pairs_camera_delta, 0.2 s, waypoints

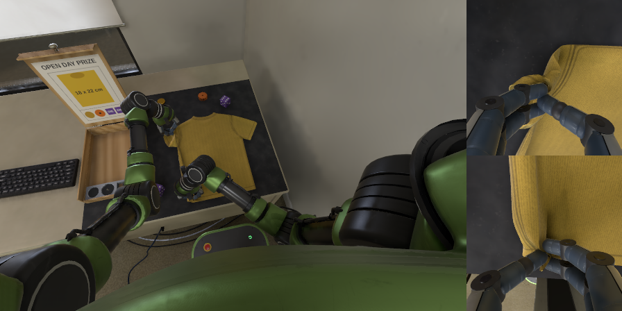R -168 165 818, 0 44 90, 93 -33 17, 0, tips 0 -5 141, 12 7 144, -12 6 144. L -286 -113 914, 0 44 90, 85 -47 23, 0, tips 0 1 139, 12 -5 144, -12 -3 143. Base. Head -12 64. Camera 839, 0 -44 -90

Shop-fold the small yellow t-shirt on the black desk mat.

R: position x=+6 y=-3 z=-5 rotation rx=+0.0 ry=+1.5 rz=+2.9 thumb thumb_x=+0 thumb_y=+15 thumb_z=-8 index index_x=+0 index_y=-13 index_z=-6 middle middle_x=+0 middle_y=-12 middle_z=-6 | L: position x=+20 y=-9 z=-18 rotation rx=-0.1 ry=+1.2 rz=+2.3 thumb thumb_x=+0 thumb_y=-11 thumb_z=-6 index index_x=+0 index_y=+13 index_z=-7 middle middle_x=+0 middle_y=+10 middle_z=-5 | base forward=+0 left=+0 turn_left=+0.0
